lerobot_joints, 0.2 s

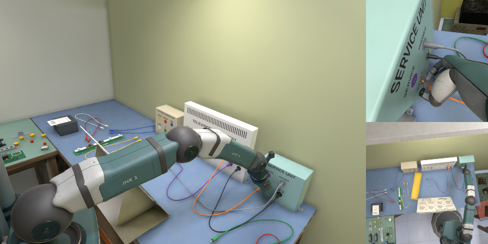R joints -7 71 51 30 103, 830 126 44, 41 64 -65, 21 -76 -62, 0, tips 18 36 106, 18 57 109, 7 45 63. Torso joints 623. Base. Camera 157 -439 720, 39 81 -43, 91 -41 5
{"j1.pos": -7.1, "j2.pos": 71.1, "j3.pos": 51.2, "j4.pos": 30.3, "j5.pos": 103.4, "grip.pos": 0, "thumb_x.pos": 18.1, "thumb_y.pos": 36.2, "thumb_z.pos": 106.5, "index_x.pos": 18.5, "index_y.pos": 56.8, "index_z.pos": 109.1, "middle_x.pos": 6.5, "middle_y.pos": 45.0, "middle_z.pos": 62.8, "t1.pos": 622.7, "forward.pos": 0.0, "left.pos": 0.0, "turn_left.pos": 0.0}

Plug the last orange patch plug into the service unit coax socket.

{"j1.pos": -6.9, "j2.pos": 68.3, "j3.pos": 56.9, "j4.pos": 27.4, "j5.pos": 103.2, "grip.pos": 0, "thumb_x.pos": 18.1, "thumb_y.pos": 50.2, "thumb_z.pos": 97.5, "index_x.pos": 21.5, "index_y.pos": 42.3, "index_z.pos": 100.1, "middle_x.pos": 6.6, "middle_y.pos": 45.1, "middle_z.pos": 62.8, "t1.pos": 622.8, "forward.pos": 0.1, "left.pos": 0.0, "turn_left.pos": 0.0}
